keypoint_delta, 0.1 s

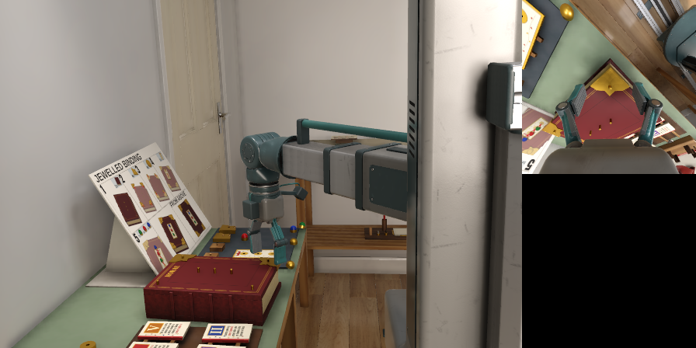R -9 428 1106, 0 100 0, 57 0 -82, 76. Camera 510, -1 22 98, 100 5 0

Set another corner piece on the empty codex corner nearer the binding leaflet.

R493485523480501481521501519
